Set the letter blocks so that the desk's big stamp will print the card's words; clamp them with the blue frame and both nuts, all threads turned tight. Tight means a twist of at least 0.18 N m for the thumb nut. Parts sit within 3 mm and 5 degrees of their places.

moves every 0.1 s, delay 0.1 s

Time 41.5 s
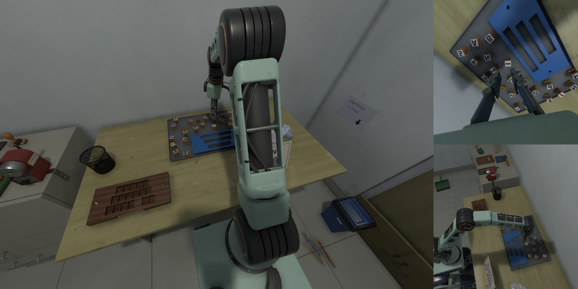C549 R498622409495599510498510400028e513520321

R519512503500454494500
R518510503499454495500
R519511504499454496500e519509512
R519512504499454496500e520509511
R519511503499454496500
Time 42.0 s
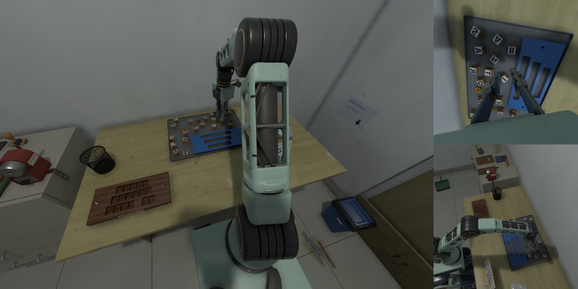C549 R508628411498600505575505434028e522525327

R518510503498454497500
R519510503498454497500
R518508504498455498500
R515507503498461499500
R512508502499472499500
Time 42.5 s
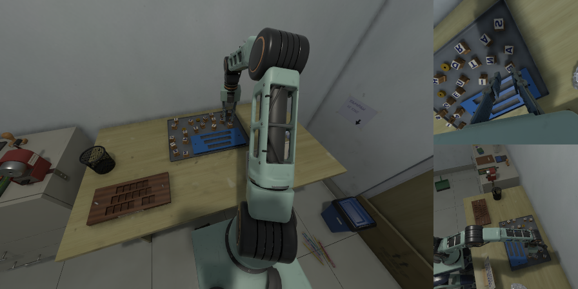C549 R518633413500600500599500512028e531530332

R507507500499484499500
R502503500500493500500
hold
R500500500
hold
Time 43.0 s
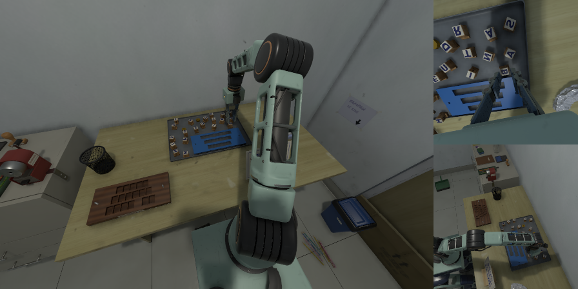C549 R520635413500600499594500533028e533531333

hold
R499502500500501499507
R498505500
R498510500
R500513500
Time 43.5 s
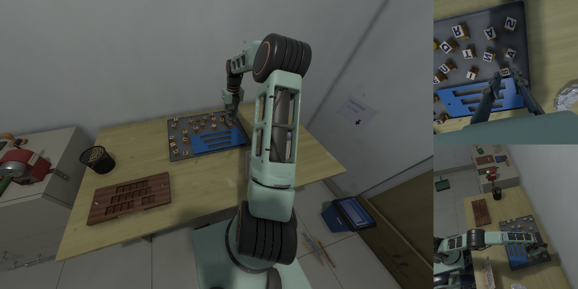C549 R520637413501600499595499532034e532532334

R500512500
R499509500
R499506500
R500505500
hold
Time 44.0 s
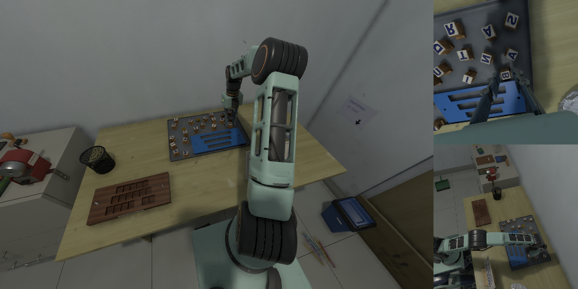C549 R519642413501600499595499532035e532534335

hold
hold
R500500500500500501465
hold
R500500500
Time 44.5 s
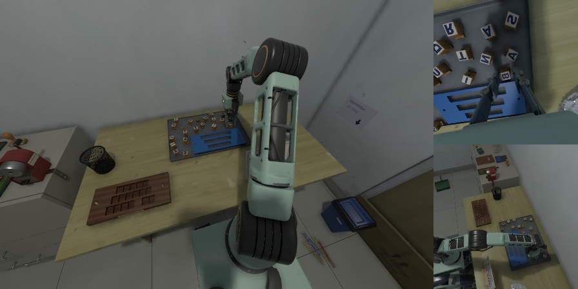C549 R519643413500600499595500532028e532534335

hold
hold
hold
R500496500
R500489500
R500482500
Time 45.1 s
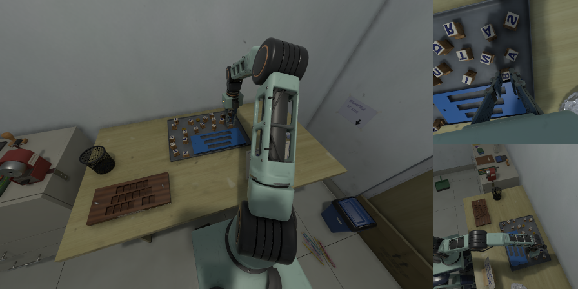C549 R519641413500600499595500532021e532533334

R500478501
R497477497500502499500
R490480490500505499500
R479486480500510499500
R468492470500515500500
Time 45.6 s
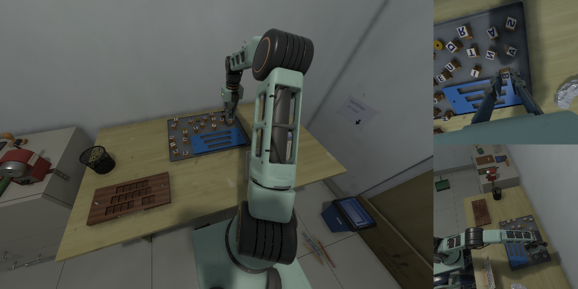C549 R516631410501600500596499527022e529526328

R461496462501518499500e483477475
R458498459501520499500
R457500459501520500500
R458500459501520500500
R458500459501520500500
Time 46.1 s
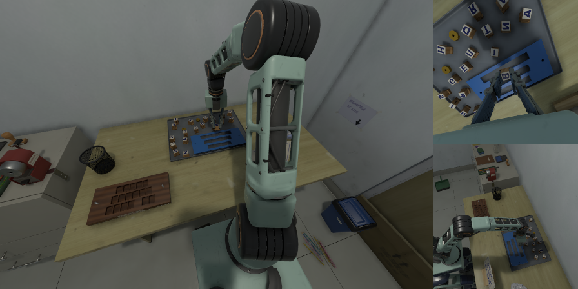C549 R495629390503600502600497493021e518515314

R458500460501520500500
R458500459501521500500
R458500459501521500500
R458500459501520500500
R458500459501520500500
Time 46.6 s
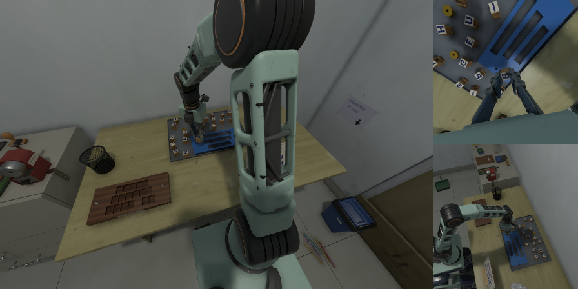C549 R472629368505600504590497456021e508510303

R458500459501520501500
R458500460501520501500
R458500459502521501500
R458500459502521500500
R459500460502520501500
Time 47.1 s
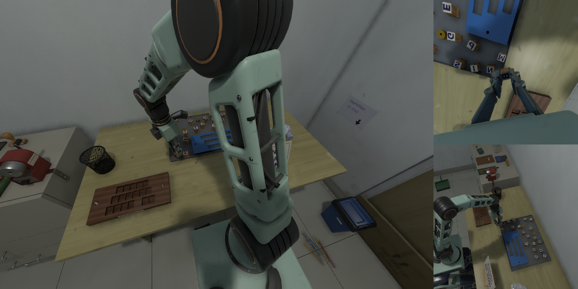C549 R449629346507600506567500426021e498508294

R458500460502520501500
R458500459502520501500
R458501460502520501500
R465501466502517501500
R475502475501512501500
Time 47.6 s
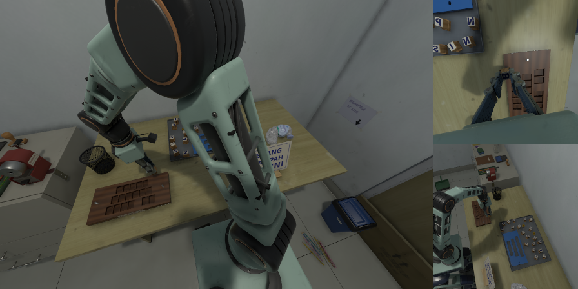C549 R427629325509599508536504407021e487511289

R486502486500507501500
hold
R499500499
hold
hold
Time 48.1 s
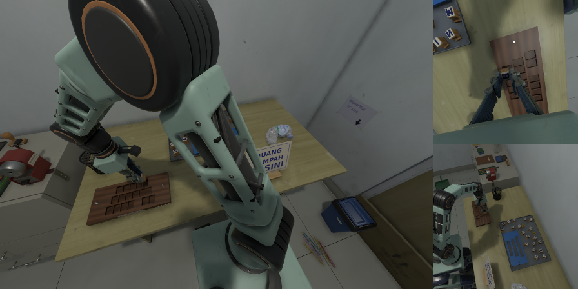C549 R421630320509599508528505404021e485512288

R501508500
R502515499501501501500e497503505
R502517499
R501513500
R500510500
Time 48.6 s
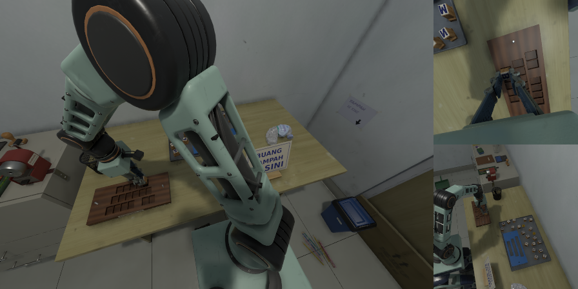C549 R422635319508599509527506404021e483513290

R499507500
R499504498
R498502496499500500500
R499502498497499502500
R501504499494500504500
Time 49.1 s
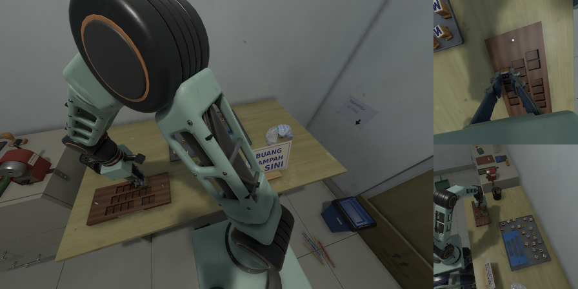C549 R421638319507599508527506404021e482514290

R502505500494500505500
R502505501495500504500
R502503501497500503500
hold
hold
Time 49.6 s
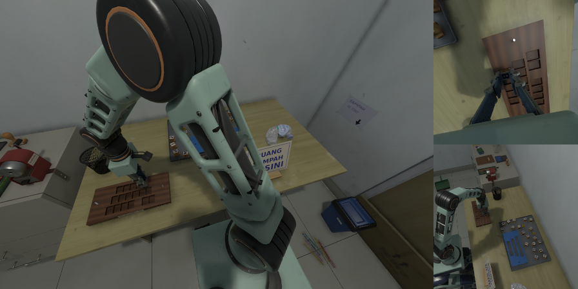C549 R422639320500600500527500404021e485513294

R501502499500500499510
R501502499500500500507
R500501500
R500499500500500500500
R500498500
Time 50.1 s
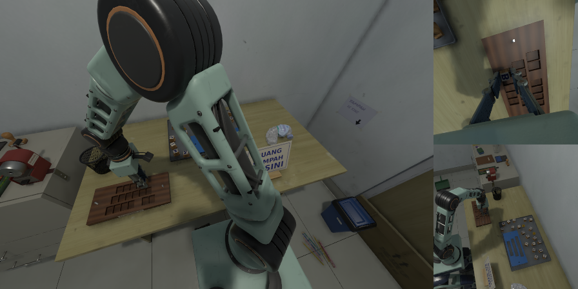C549 R422640320500600500527500404028e485513294

R500492500
R500486501
R504485508500499500500
R510488518500498500500
R519494532500497500500
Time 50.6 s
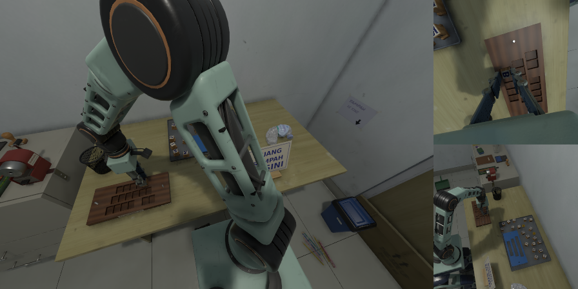C549 R423634322500600500528500404028e489511293

R525497543500496500500
R528499548500495500500
R530500550500494500500
R530500550500495500500
R529500550500495500500
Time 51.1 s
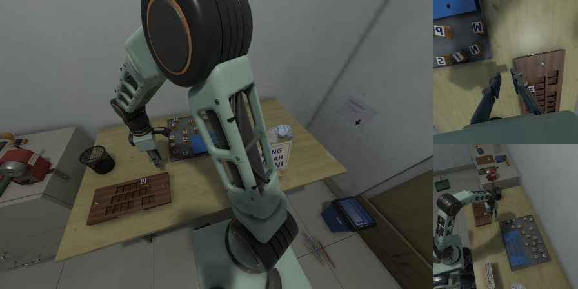C549 R438633346500600500537500407028e495512302

R529501549500495499500
R530501550501495499500
R529500550501495500500e512510524
R529500549500495500500
R529500550500495500500
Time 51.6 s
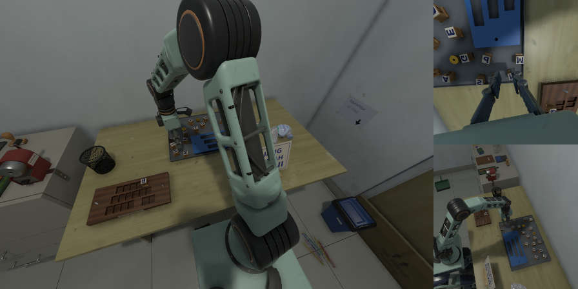C549 R454633372500600499545499411028e501518315

R529500549501495500500
R530500550501495500500
R529501550501495500500
R529501550501495500500
R528502546501495500500
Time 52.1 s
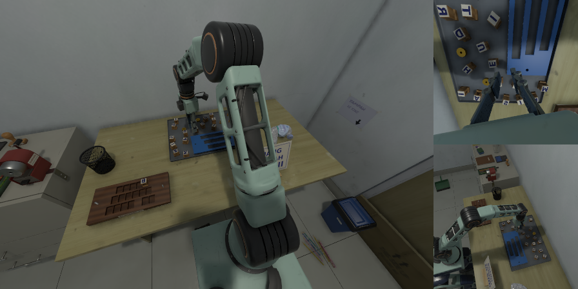C549 R470634399500600499553499415028e506528329

R521505535501496500500
R513508524501497499500
R506505512
R502502504
hold
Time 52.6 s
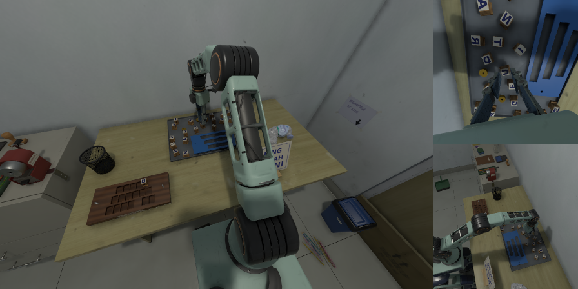C549 R479636413501600499558499419028e508536335

hold
hold
hold
R499506500500500501507
R498512500499500501500
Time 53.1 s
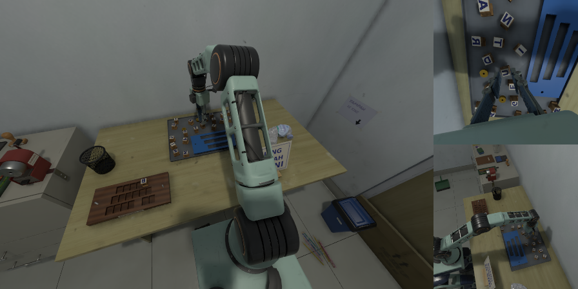C549 R478637413500600500558500419030e508536336

R499514499
R499512500
R500509500
R500506500
R500503500
